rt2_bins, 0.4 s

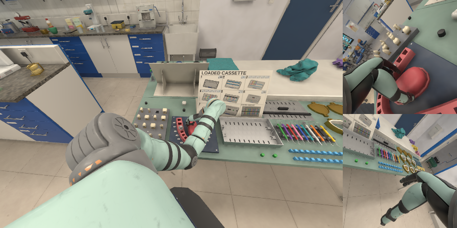R 439 -225 1040, 0 0 -100, 100 0 0, 81, tips 13 -10 103, 18 89 104, 3 90 105. L 436 356 828, 1 1 -100, 72 -70 0, 39, tips 13 -4 104, 13 -74 106, 5 -37 62. Base. Head 52 45. Camera 79 64 1429, 39 55 -74, 78 -62 -6

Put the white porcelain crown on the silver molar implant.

0 128 128 128 128 128 128 0 128 128 128 128 128 128 128 128 128 130 130 160 127 127 107 160 128 121 128 128 134 128 128 128 127 128 128 128 128 128
